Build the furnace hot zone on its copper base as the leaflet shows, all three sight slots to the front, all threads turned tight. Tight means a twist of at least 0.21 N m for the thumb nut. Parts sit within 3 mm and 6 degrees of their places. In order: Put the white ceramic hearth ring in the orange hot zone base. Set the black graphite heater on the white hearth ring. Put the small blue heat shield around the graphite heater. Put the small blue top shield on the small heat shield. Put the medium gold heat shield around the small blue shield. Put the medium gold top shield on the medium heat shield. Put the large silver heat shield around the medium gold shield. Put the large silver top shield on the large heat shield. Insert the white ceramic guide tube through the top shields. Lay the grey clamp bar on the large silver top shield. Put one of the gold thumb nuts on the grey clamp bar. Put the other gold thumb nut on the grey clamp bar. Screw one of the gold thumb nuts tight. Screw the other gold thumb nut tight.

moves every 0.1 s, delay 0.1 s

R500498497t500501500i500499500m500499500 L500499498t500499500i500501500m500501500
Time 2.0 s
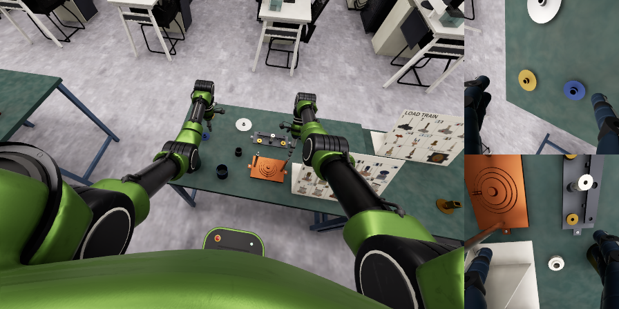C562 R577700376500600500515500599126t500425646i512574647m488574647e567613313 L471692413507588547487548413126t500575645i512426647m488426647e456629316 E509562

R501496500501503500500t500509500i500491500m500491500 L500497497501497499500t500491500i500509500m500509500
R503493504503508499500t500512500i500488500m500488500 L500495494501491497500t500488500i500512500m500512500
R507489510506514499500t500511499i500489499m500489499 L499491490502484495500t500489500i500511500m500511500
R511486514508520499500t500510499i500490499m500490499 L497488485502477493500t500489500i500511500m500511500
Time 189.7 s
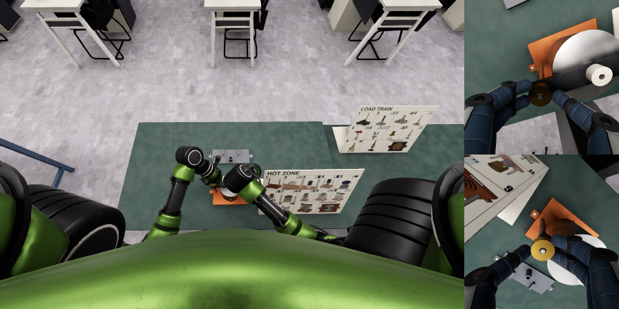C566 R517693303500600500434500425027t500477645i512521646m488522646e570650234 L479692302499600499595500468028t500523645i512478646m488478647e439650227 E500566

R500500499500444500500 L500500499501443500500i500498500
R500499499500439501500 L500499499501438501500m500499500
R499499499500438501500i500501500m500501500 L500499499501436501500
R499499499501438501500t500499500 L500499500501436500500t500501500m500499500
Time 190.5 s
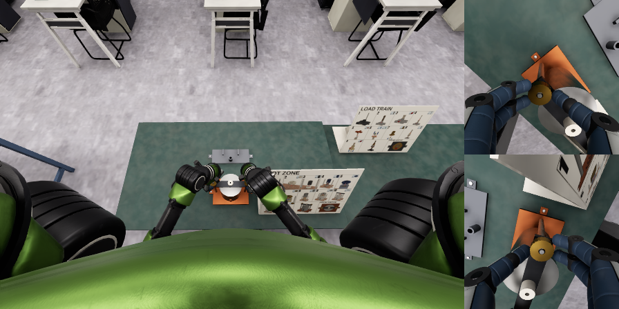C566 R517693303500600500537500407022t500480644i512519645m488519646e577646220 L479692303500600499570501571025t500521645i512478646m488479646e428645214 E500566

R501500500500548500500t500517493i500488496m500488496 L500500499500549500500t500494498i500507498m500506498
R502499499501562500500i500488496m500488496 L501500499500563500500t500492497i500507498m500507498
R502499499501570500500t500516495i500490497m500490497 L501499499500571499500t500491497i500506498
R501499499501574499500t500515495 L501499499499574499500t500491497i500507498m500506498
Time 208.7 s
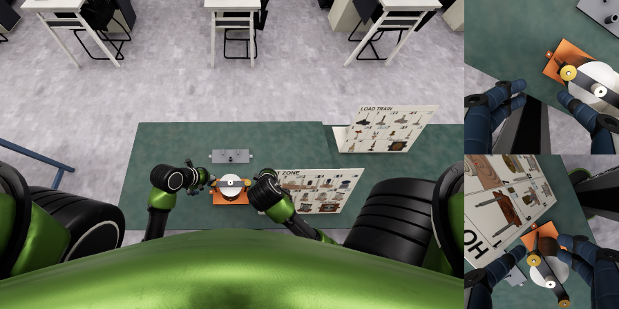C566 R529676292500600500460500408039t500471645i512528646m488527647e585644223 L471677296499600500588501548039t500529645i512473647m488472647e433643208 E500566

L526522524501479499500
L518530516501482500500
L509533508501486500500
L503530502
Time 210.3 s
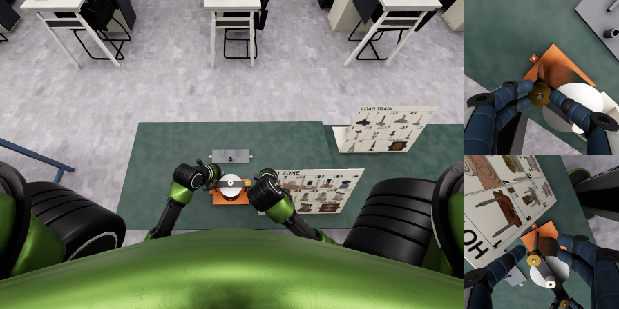C566 R529676292500600500460500408039t500471645i512528646m488527647e586644222 L478693303500600500584500554020t500519644i512482646m488482646e430646214 E500566

L500499499500528500500
L500499500500521499500
hold
Li500521492m500514495
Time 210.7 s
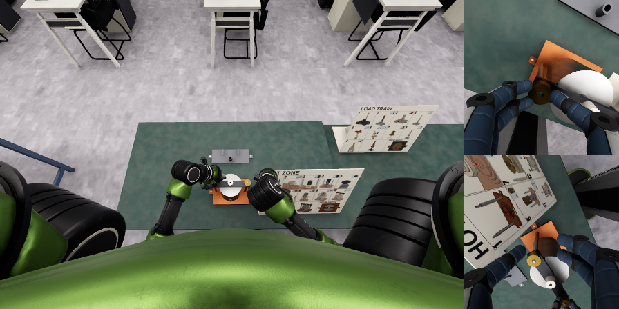C566 R529676292500600500460500408039t500471645i512528646m488527647e585644223 L478693302500600500595500532019t500518644i512480646m488484645e433647216 E500566

hold
hold
L499500503501507500500
L499500503501514500500
L499499503500519500500
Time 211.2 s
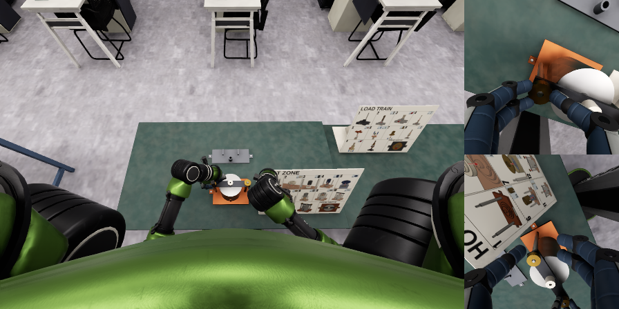C566 R529676292500600500460500408039t500471645i512528646m488527647e585644223 L478693302500600500596500528019t500518644i512480646m488484645e434647217 E500566

L499499504500520500500
L499499504500515500500
hold
hold
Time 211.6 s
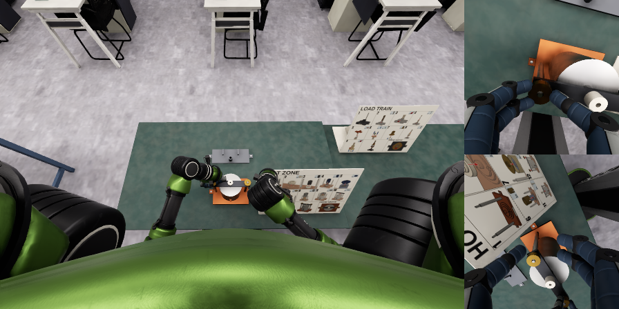C566 R529676292500600500460500408039t500471645i512528646m488527647e585644223 L478693302500600499600500510019t500519644i512480646m488484645e436648220 E500566

hold
hold
L499500505501500500500t500489496i500511496m500506497
L499500506501498500500t500499500i500501500m500499500
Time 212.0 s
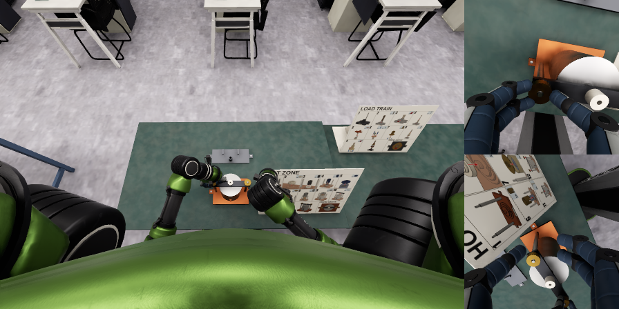C566 R529676292500600500460500408039t500471645i512528646m488527647e585644223 L478693303500600499600500509019t500519644i512480646m488485645e436648220 E500566

L499500506501497500500t500501500i500499500m500498500
L499500505500497500500t500502500i500498500m500498500
L499500504500497500500t500503500i500496500m500498500
L499499502t500506500i500494500m500494500
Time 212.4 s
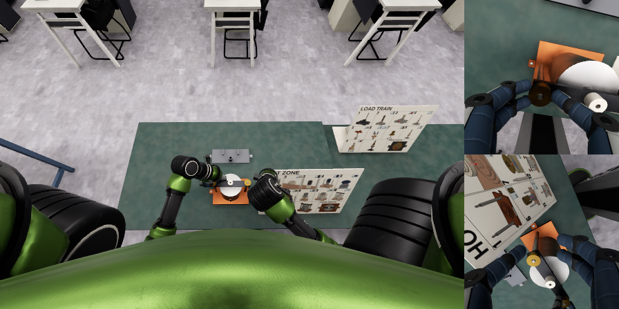C566 R529676292500600500460500408039t500471645i512528646m488527647e586644222 L478693303500600500599500512026t500522644i512477647m488479646e436648220 E500566

L500493501t500507501m500493500
L500485499500501500500t500504501m500493500
L500474498500503500500t500502501m500497500
L497467496500504500500
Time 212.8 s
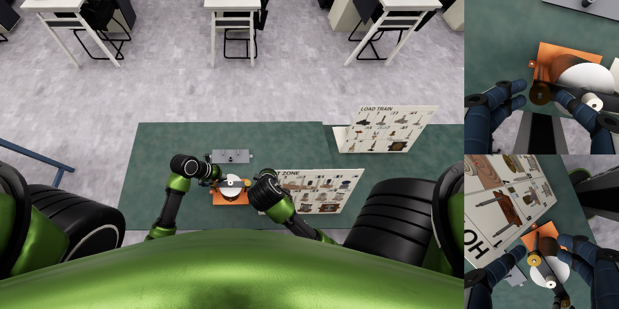C566 R529676291500600500460500408039t500471645i512528646m488527647e585644222 L478689303500600500599500512038t500528645i512473647m488472646e436648220 E500566

L490466489
L481469481
L474478474
L472487471
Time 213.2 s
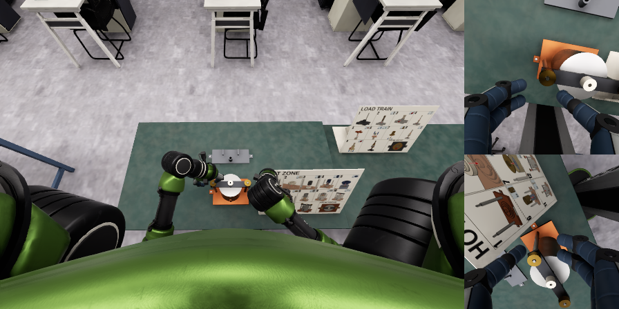C566 R529676291500600500460500408039t500471645i512528646m488527647e585644222 L473678298500600500600499509039t500528645i512473647m488472646e437647216 E500566

L476494474
L481497480
L489498488
hold
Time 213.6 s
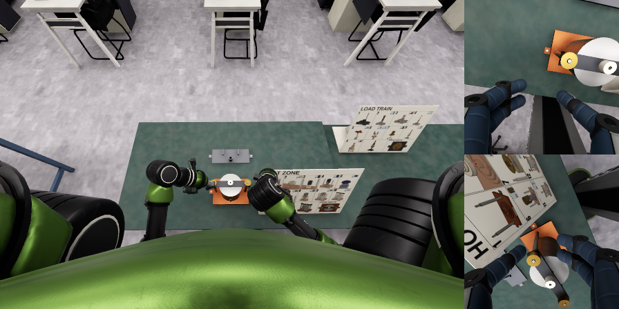C566 R529676292500600500460500408039t500471645i512528646m488527647e586644223 L466676291501600500600499509039t500528645i512473647m488472646e440643207 E500566

hold
hold
hold
hold
